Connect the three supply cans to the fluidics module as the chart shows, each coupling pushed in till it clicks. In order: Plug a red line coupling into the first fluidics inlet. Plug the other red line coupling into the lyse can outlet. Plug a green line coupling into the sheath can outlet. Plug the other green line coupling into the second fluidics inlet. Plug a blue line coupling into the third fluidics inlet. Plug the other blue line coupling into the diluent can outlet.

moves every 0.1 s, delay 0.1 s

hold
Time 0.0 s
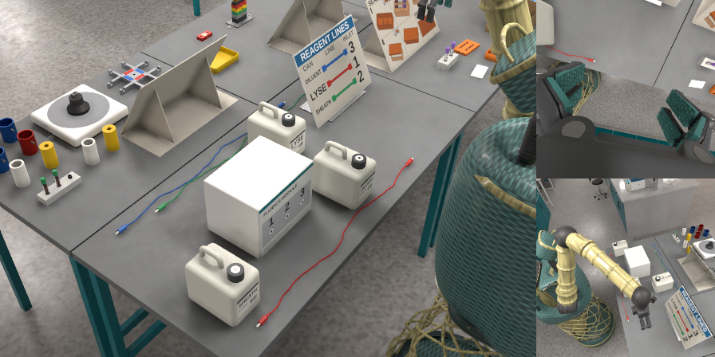C542 R626738700500600500561500579112e623651583

Re506497501
Re515494501
Re515494501
hold
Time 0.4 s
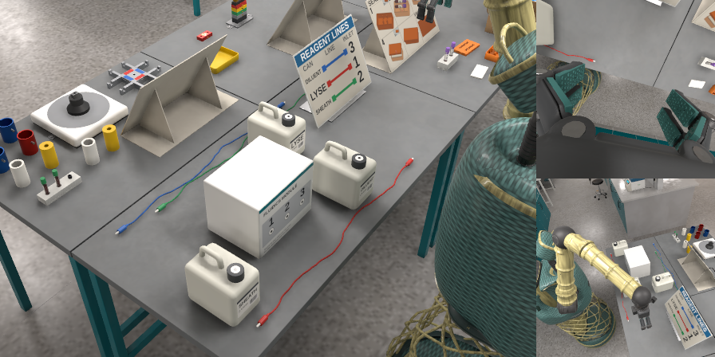C542 R626738700500600500561500579111e626650584

hold
hold
hold
hold
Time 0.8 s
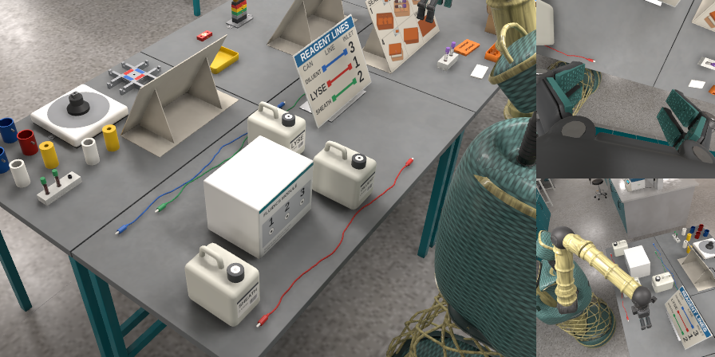C542 R626738700500600500561500579111e628649584

B499500502
B495500509
B489500522
R500499498 B482499536
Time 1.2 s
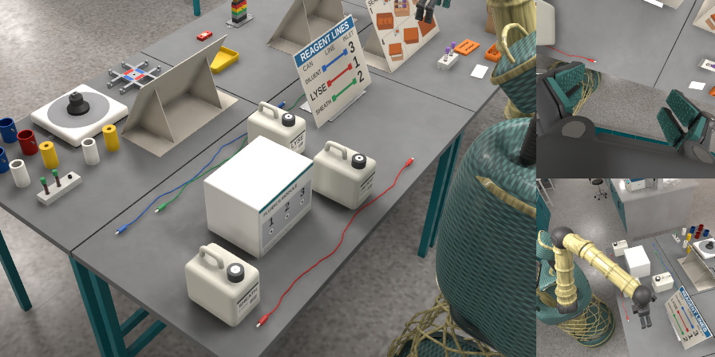C542 R623738699500600499559500581111e628649583

R499498498 B476499549
R498499498 B471498559
B467498567
B464498571
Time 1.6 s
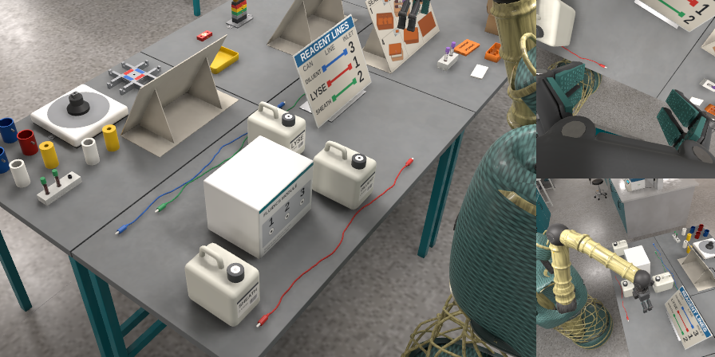C542 R604738685500600500546500589111e627649573

R500499499 B463497574
B463497574
B464498569
R501500500 B468498561
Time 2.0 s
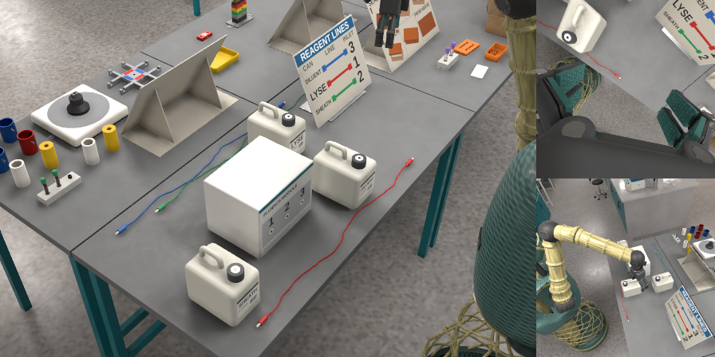C542 R584738664500600500528500596111e629649557

B473498554
B478499543
R500500500 B485499529
B492500517
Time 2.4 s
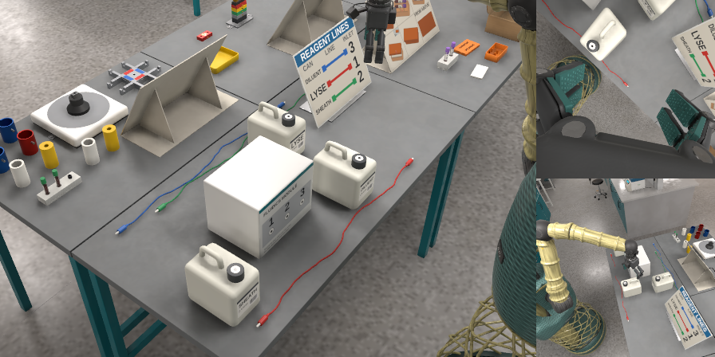C542 R571738642501600500510500599111e634649545

R501500502
hold
hold
hold
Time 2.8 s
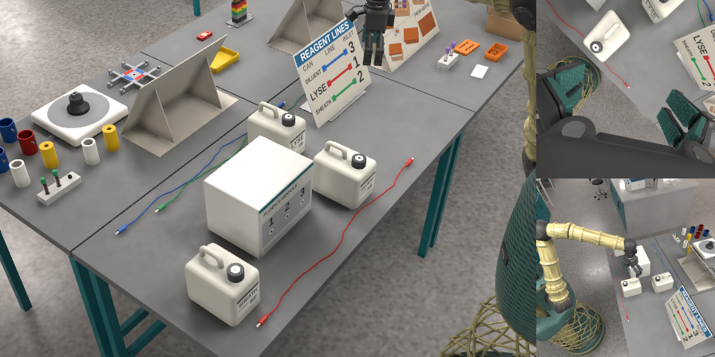C542 R570738641500600500509500600111e635649544

hold
R500500500
hold
hold
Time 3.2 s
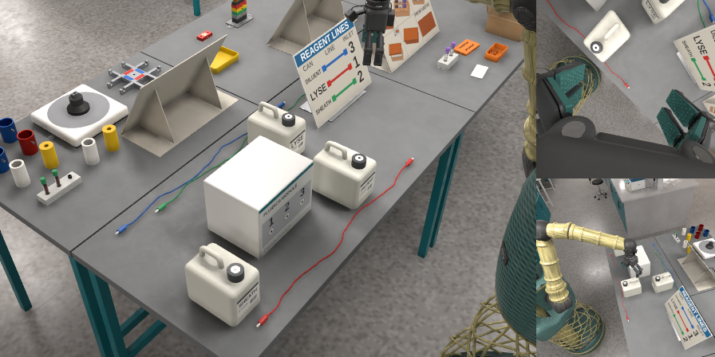C542 R570738641500600500509500600111e635649544

hold
R497503492500500500460
R492507483500499500460
R486512470500498500460
R482517461500497501460e505501483
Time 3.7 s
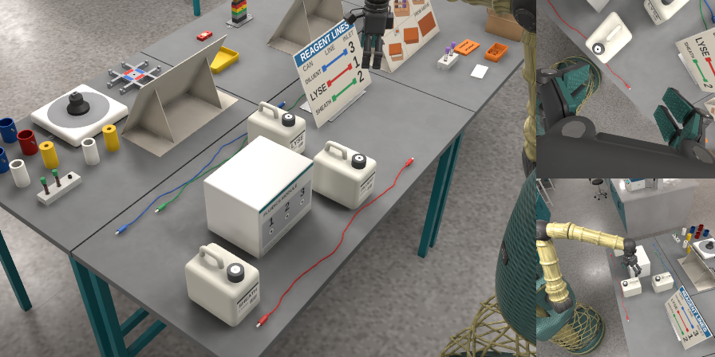C542 R569739637500600500508500600093e635649542

R479521453500494501475e512498487
R477522449500491501500e519494495
R476522447500490501500e516495496
R475523446499490502500e515495502
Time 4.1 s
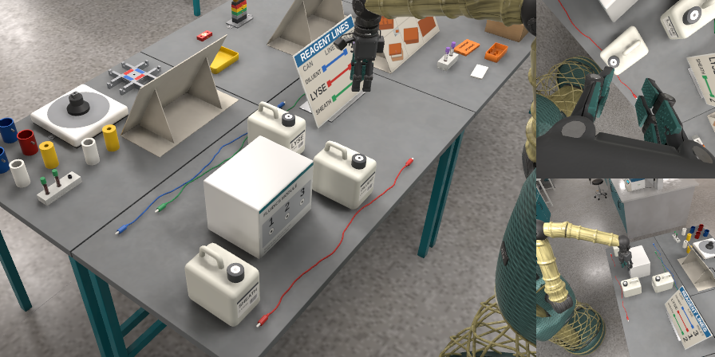C542 R560748618500600500499500600045e639649536

R475524446499490502500e508497500
R476524447499490502500
R475524446499490502500e499500499
R474524446499490501500e499499508
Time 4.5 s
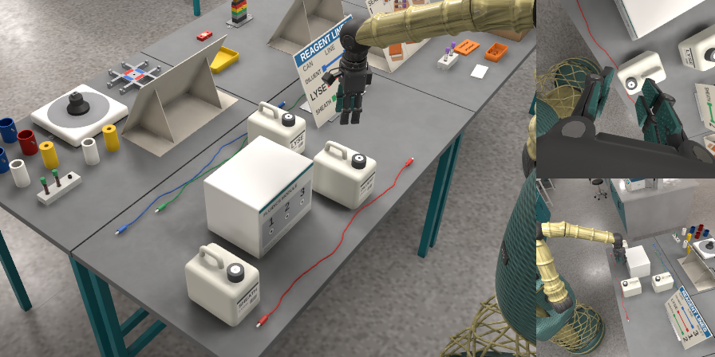C542 R550759595498600500484500599045e641649533

R475524447499490502500e497499515
R475524448499491502500e492501512
R475524447499491502500e487502513
R474526446499491502500e482504511
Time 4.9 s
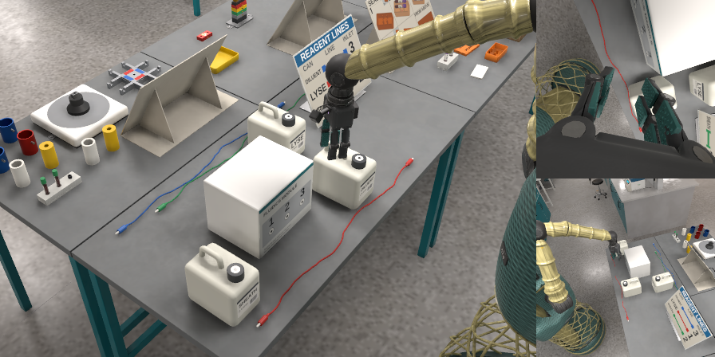C542 R541768574497600500472500596045e639649536

R474527447499490502500e478506513
R475527448498490501500e475509509
R475527448498490501500e472511511
R475528448499490502500e470513504
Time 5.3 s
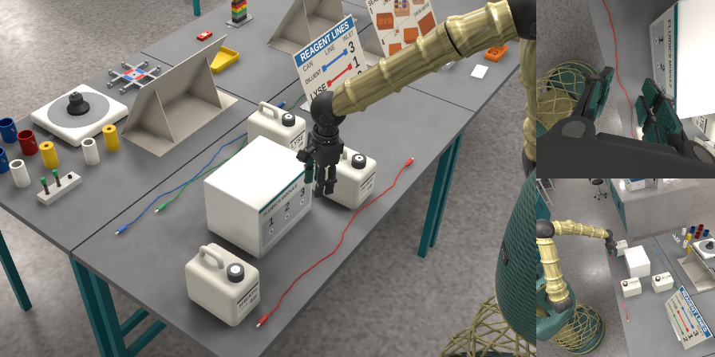C542 R530781549496600498457500590045e629652539

R474529449499490502500e467516505
R474530449499490502500e465519503
R474531451498489502500e465522496
R475533451498489502500e464525491
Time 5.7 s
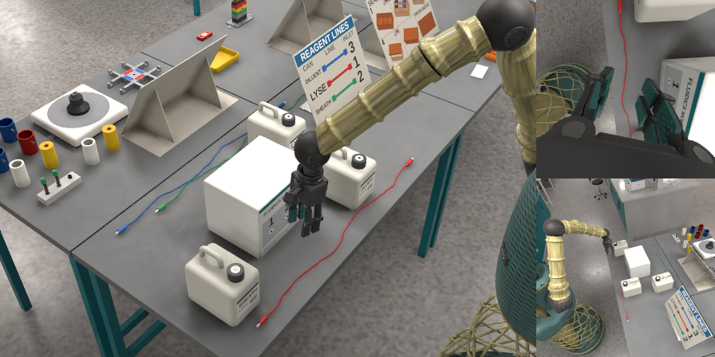C542 R520794526495600497444499583045e615659539

R475536453498488502500e461528500
R476538457499488502500e461530500
R477540464499490502500e464531494
R480539470498492501500e469531490
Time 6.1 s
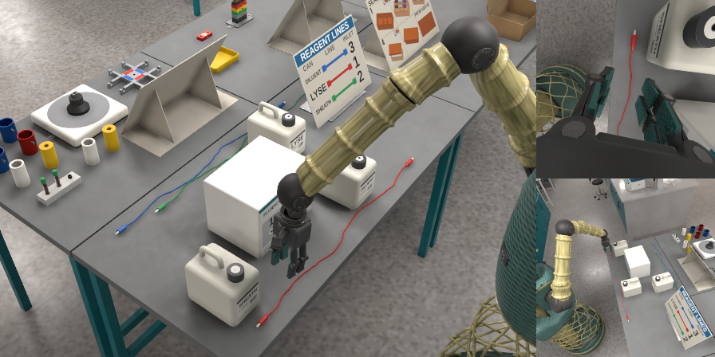C542 R510809506494600494431500572045e599671536

R486535479499495501500e473527495
R490530490499497501500e478522506
R493521498e484515509
R496513501e491509504
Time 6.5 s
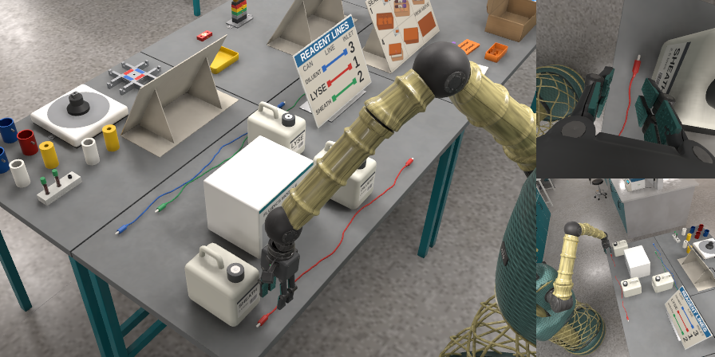C542 R504824496494600493425500566045e587683534

R499505500500500501500e497503501
Re499500500
hold
hold
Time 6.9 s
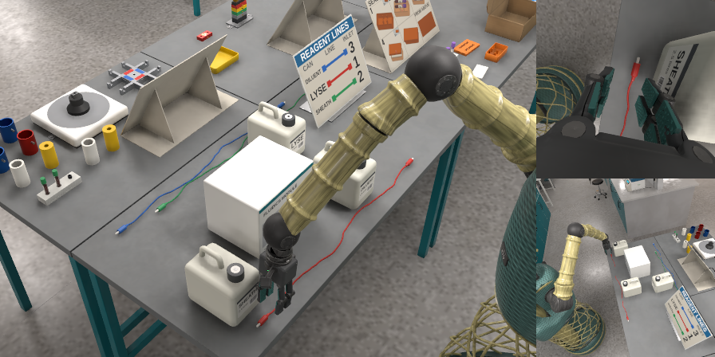C542 R503828496493599492424500565045e585685535

R500509501500499500500
R499516501500498500500
R499520502500498500500
R499520503500498500500
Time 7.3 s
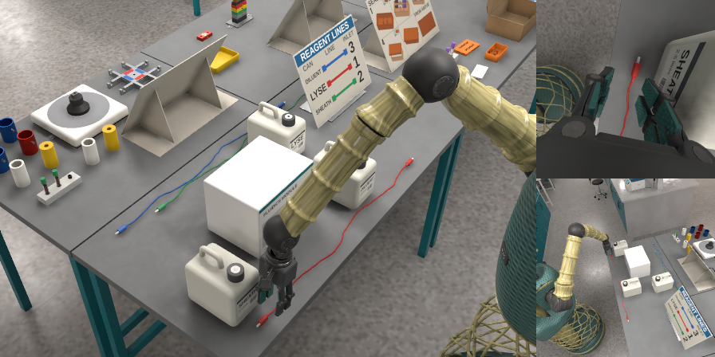C542 R503830496494599492424500565045e583687535

R499519502500498500500
R500518502500498500500
R500516501
R500512501
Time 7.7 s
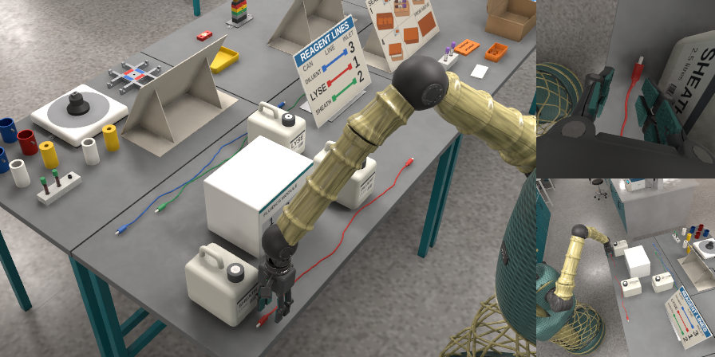C542 R502840497494600492422500562045e579692535

R500507500
hold
hold
hold
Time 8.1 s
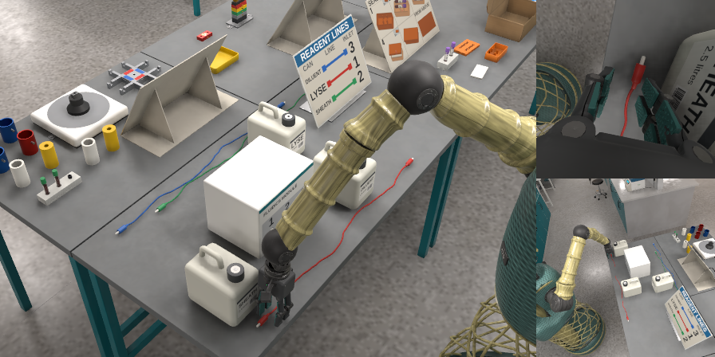C542 R502843498494599492421500562045e577694535

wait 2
R500501500
R500503500
R500504500
R500504500
R500504500
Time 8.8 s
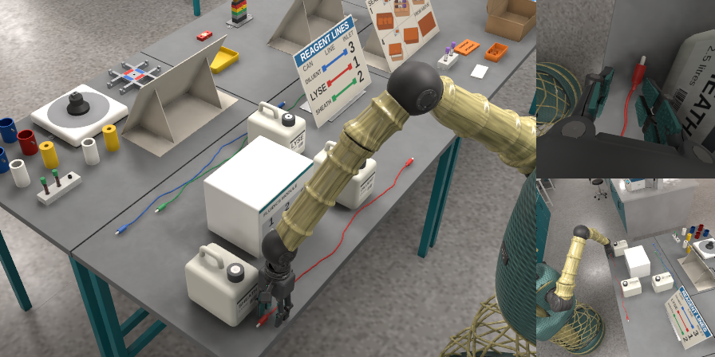C542 R502844498494599492421500562045e577695535

R500504500
R500504499
R501504499
R500500500
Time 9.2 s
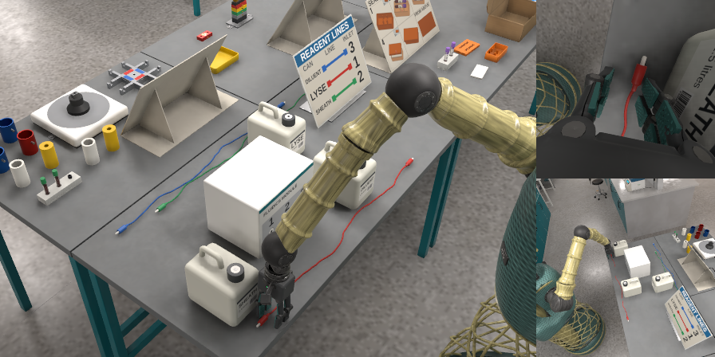C542 R502846498494599492421500562045e576696535

hold
R500500500
hold
hold
hold
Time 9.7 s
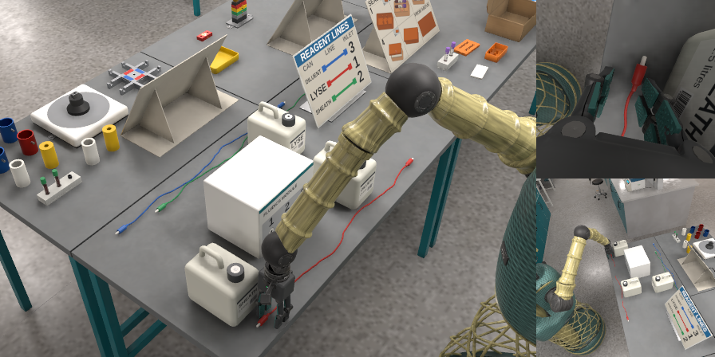C542 R502846498494599492421500562045e576696535

R501500499500500500460
R501500499500500500460
R500500500500500500460
R499500500500500500468
R500500500
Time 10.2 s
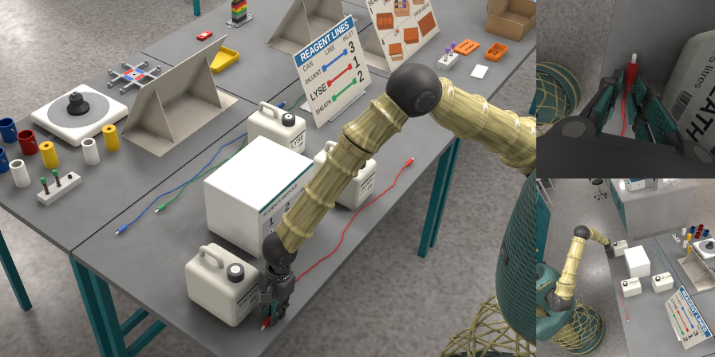C542 R502846498494600492421500562014e576696535

hold
hold
R500500500
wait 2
R502491498
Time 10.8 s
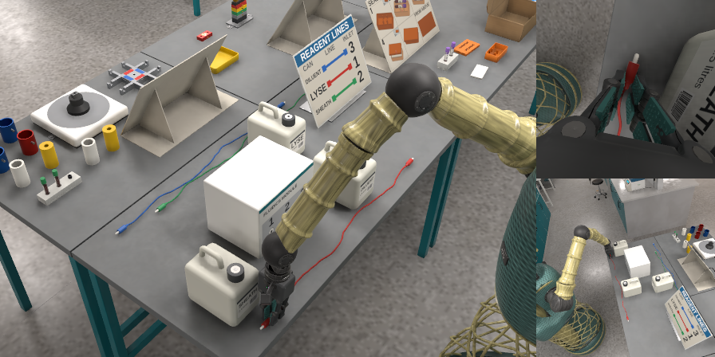C542 R502846498494600492421501562013e576696535

R505481498500501501500
R509472501500508501500
R514468506500517500500
R517468513500525499500
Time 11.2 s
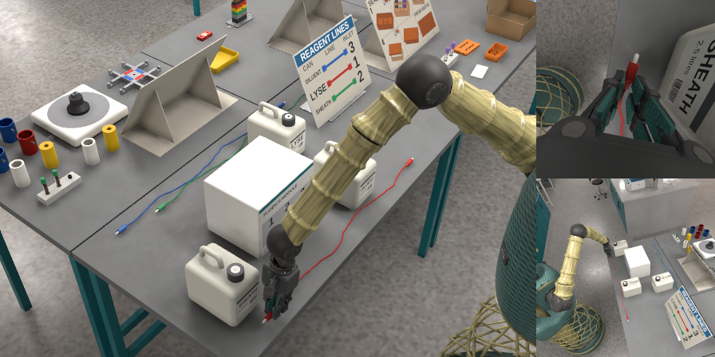C542 R505837498492599492427500568013e581690534

R520470518500530499500e528470498
R523472522500531500500e527471508
R524474526500531500500e527472509
R525479528499531499500e526476505
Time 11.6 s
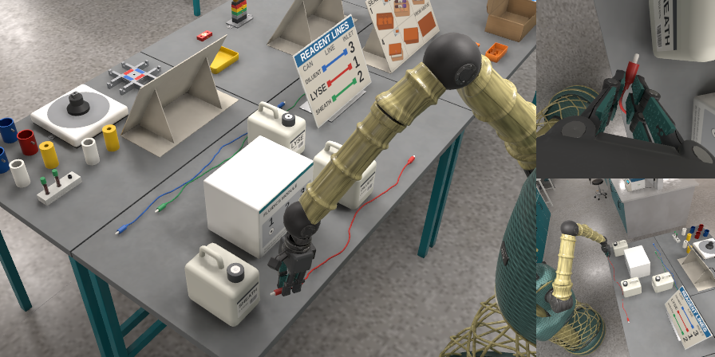C542 R512826505490599496458500591013e593677533

R524484531500532499500e524479503
R523491533500532499500e520484501
R520496535500532500500e514488501
R515503536500532500500e507494500
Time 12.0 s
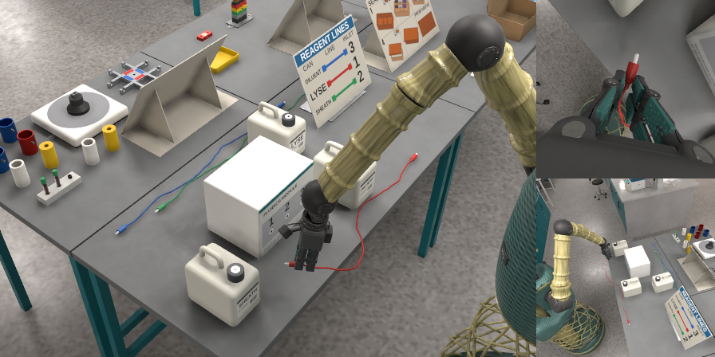C542 R524818520489599500510501599013e604668536

R510508535500531500500e500500500
R501514535501528499500e491507503
R494517534501523499500
R488518529500515500500
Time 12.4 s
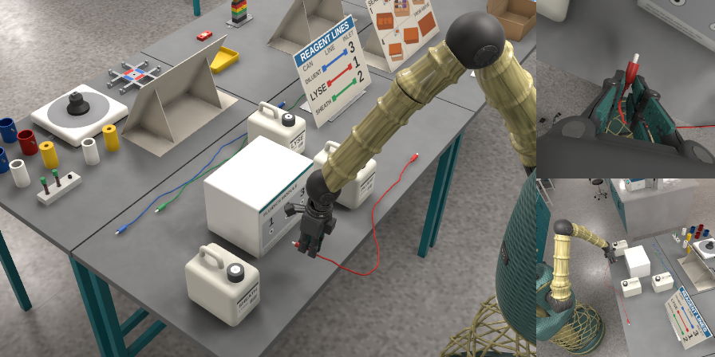C542 R526822536491599505552500586013e604667537

R486516522500507501500
R488511515501503500500
R491506509
hold
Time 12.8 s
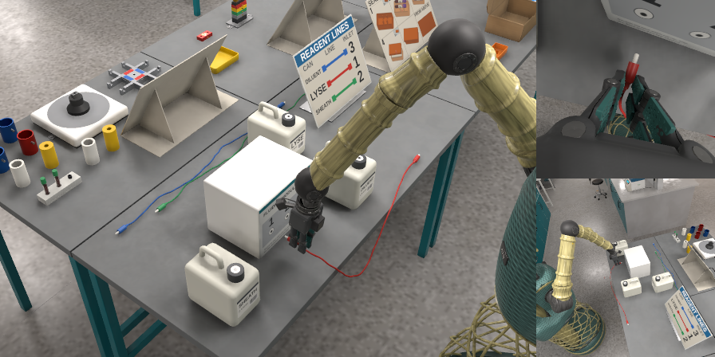C542 R520829544492599506561500579013e596673540

hold
hold
hold
hold
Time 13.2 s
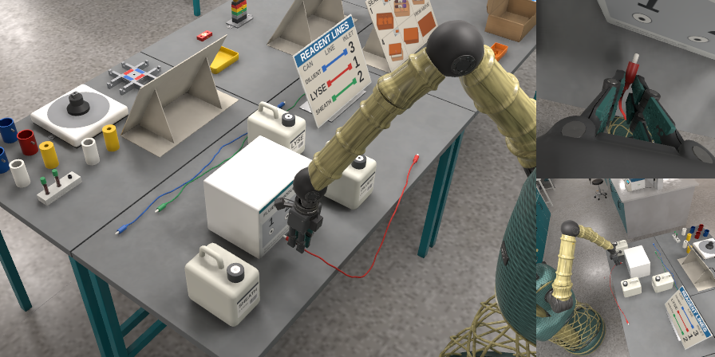C542 R520829545492599507561500579013e595673540

hold
hold
hold
hold
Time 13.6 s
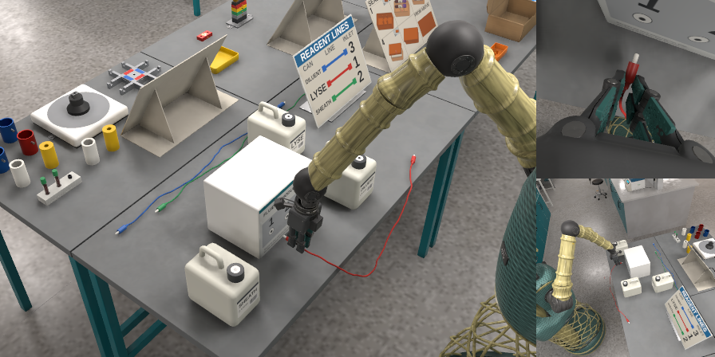C542 R520829545492599507561500579013e595673540

hold
R495499502500499501500
R491499504
R488499505
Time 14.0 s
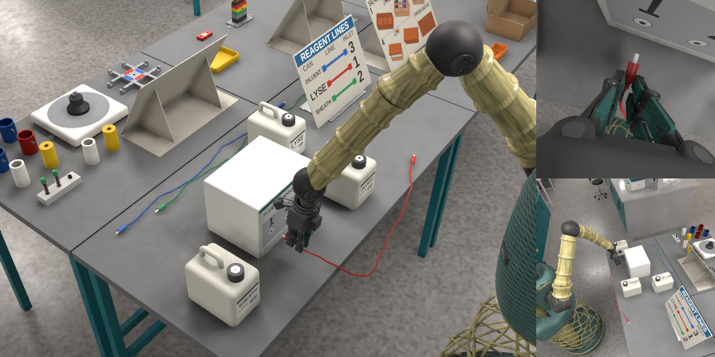C542 R519829545491599507560500580013e595674540

R488500506
R489500506
R491500507
R493499506
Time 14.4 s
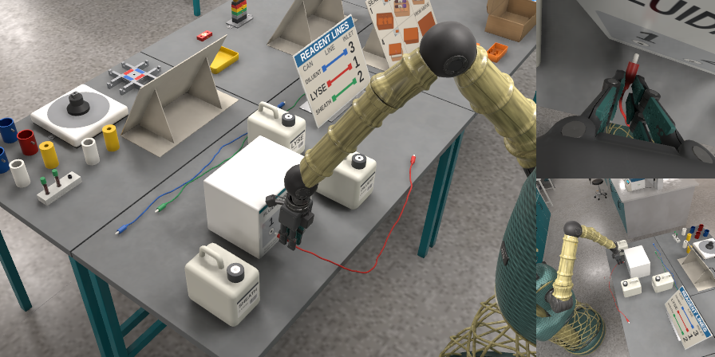C542 R514829548491599507560500580013e593675542

R495499504
R496499503
R497500502
R498500501
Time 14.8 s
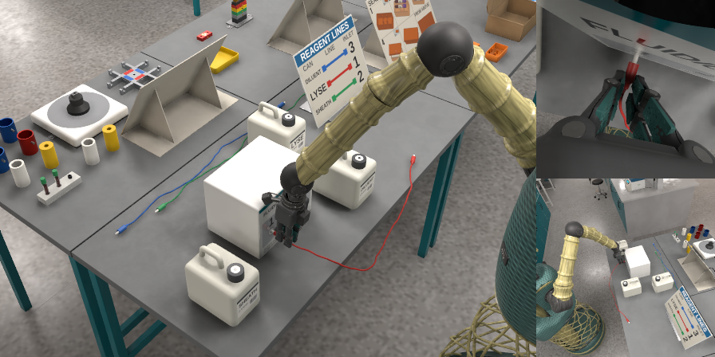C542 R511828549491599506560500580013e591676544

hold
hold
hold
hold
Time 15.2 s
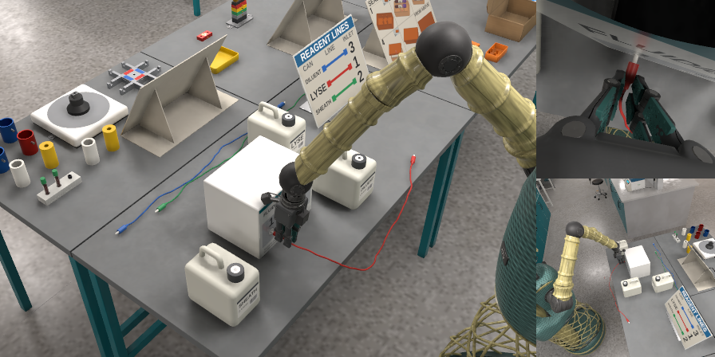C542 R511829550491599506560500580013e591677544

R498499502
R496499503
R495499504
R494499504
R494499504
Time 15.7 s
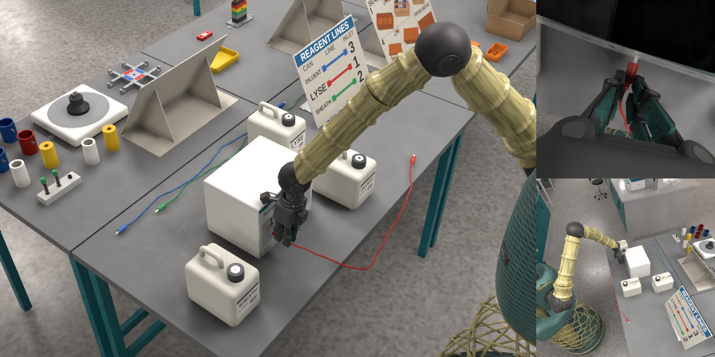C542 R510829550491599506560500580013e590677545

R494499505
hold
hold
hold
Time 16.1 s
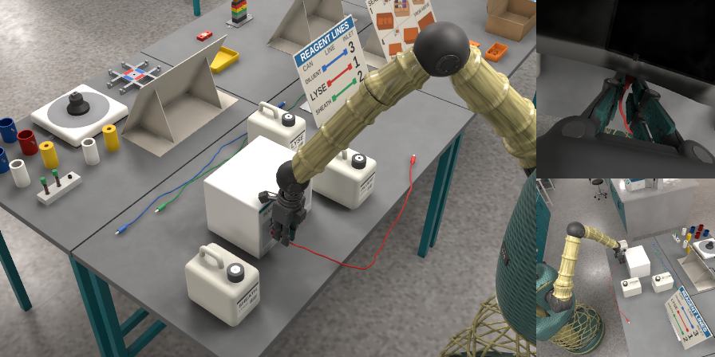C542 R509829551492599506560500580013e590677546

hold
R499499501
R500499500
hold
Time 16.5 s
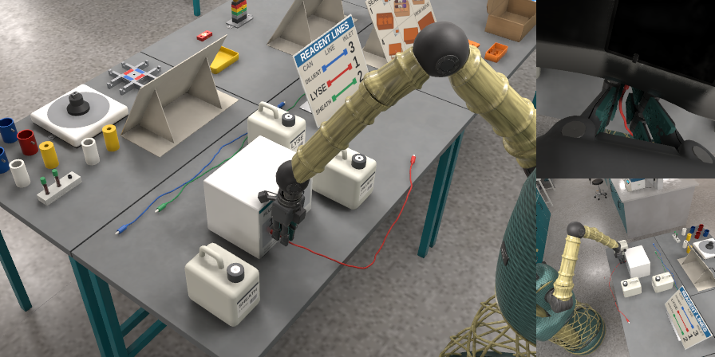C542 R509829551491599506560500580013e590677546

hold
R500499500500500500528
hold
hold
hold
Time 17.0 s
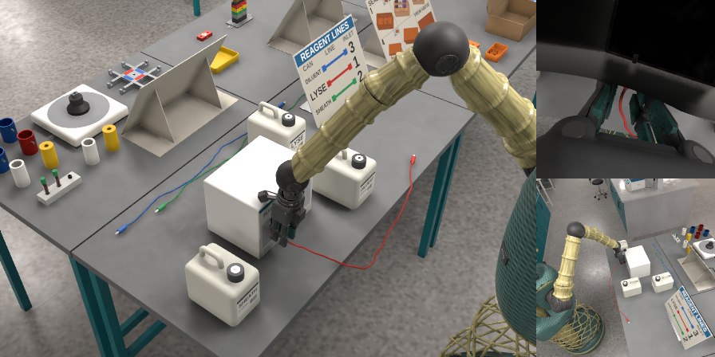C542 R509829551491599506560500580037e590677546

hold
hold
R503491498500500500503
R507481497
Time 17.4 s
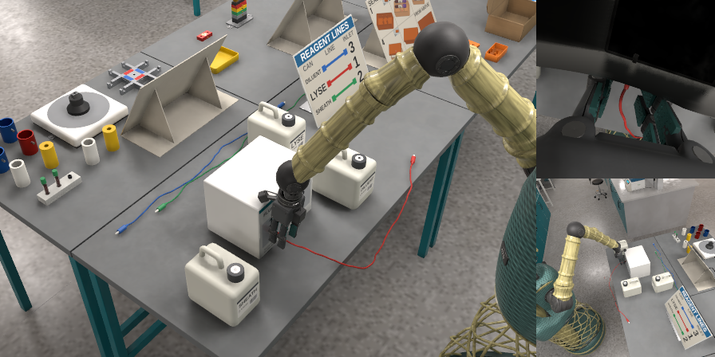C542 R509828551491599506560500580042e590677545

R515468500500503500500
R523461507500507500500
R532459518499512500500
R539461527499516499500
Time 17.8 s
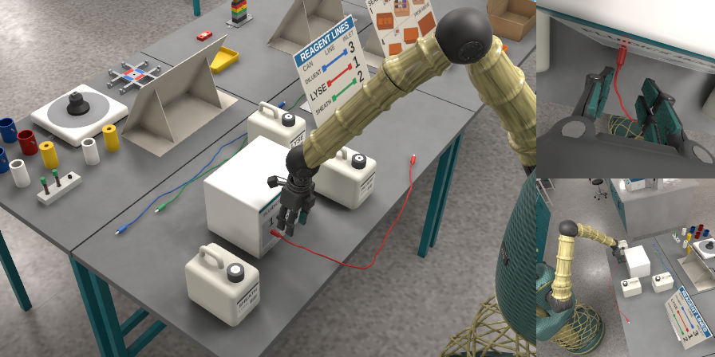C542 R517814553491599507566501576044e600669544

R543467534499517499500
R545472537499517499500
R546477540500516498500
R547481542500516498500e534481511
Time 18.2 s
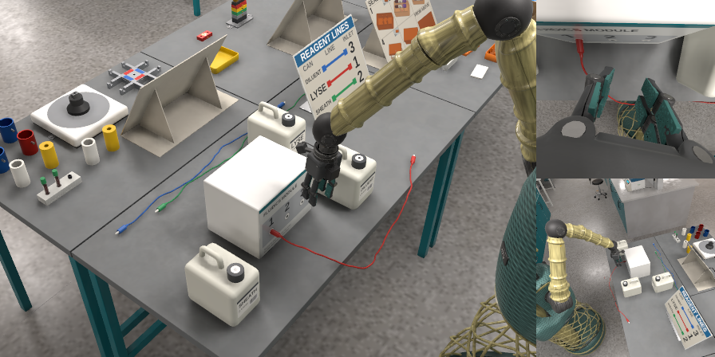C542 R532802566493599507580502560044e618656547

R548486543499515499500e532484514
R549490544499514499500e529486513
R549495545500514498500e525489513
R548499545500514498500e521492514
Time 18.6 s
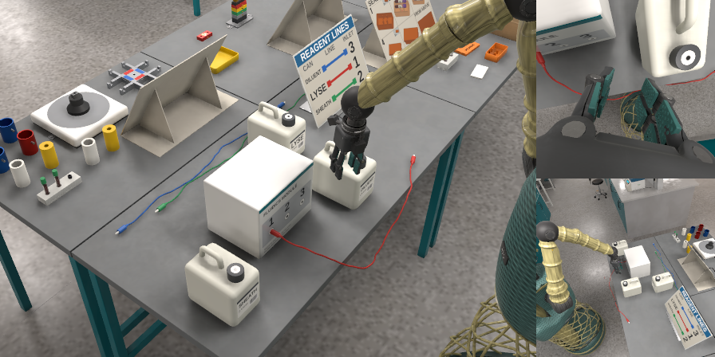C542 R555795587495600507592502538044e632649553

R548504545500514499500e516494514
R548507545500514499500e512495516
R548511545500514499500e507497520
R547516545500515499500e503500523
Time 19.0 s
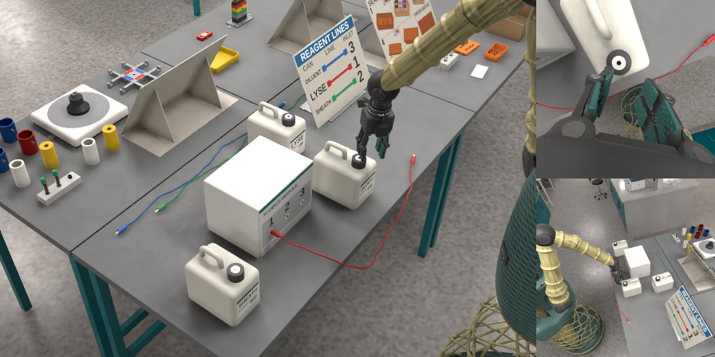C542 R575797607497600506598501519044e641646562

R546521544500515499500e498503526
R545525543500514499500e494505531
R544528541501514499500e490508536
R542532540501515499500
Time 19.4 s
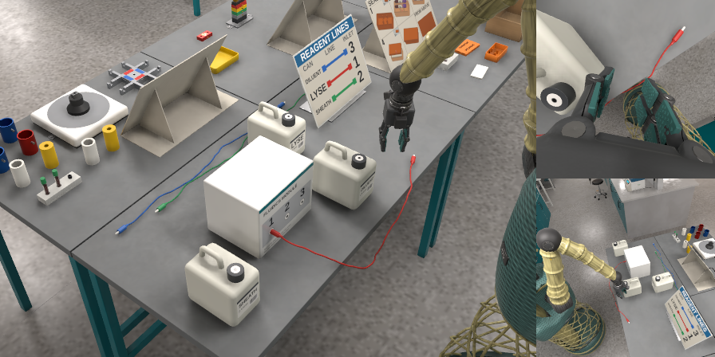C542 R592804624499600505600501500044e642646575

R540537538500516499500
R537541535500515499500
R532544530501512499500
R526543524501509499500
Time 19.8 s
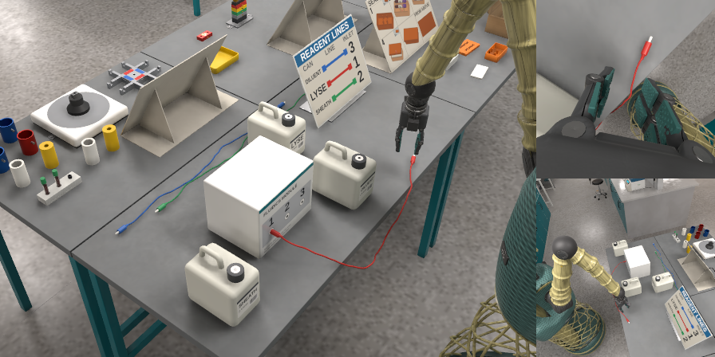C542 R610822642500600504597501476044e637652597

R518538517501506499500
R512532511
R506523506
R502513502
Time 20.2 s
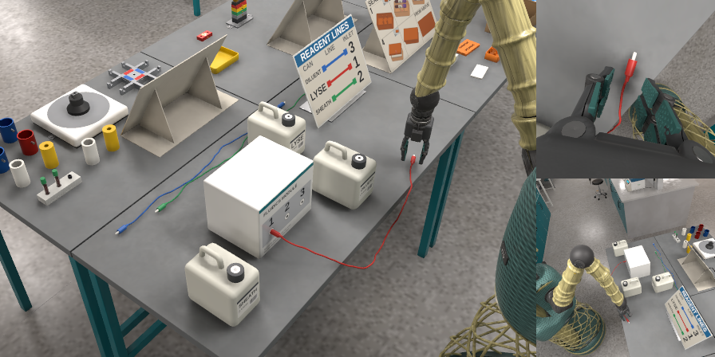C542 R617838649502600504595500469044e630663616

R501506500
hold
hold
hold
R501501502500500500481
